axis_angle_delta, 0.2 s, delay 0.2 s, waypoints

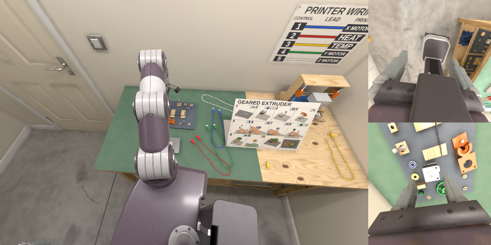R 183 -659 955, 0 1 -100, 0 100 1, 58. L 387 145 1072, 0 0 -100, 0 -100 0, 94. Base. Head -79 58. Camera -46 -71 1698, 10 -52 -85, -98 -18 0

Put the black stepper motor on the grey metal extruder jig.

right position: -0.1 -0.3 -0.2; rotation: -0.99 -0.17 -0.01 0.5
left position: 0.0 0.0 0.0
base: 0.0 0.0 0.0
head: 0.2 0.0
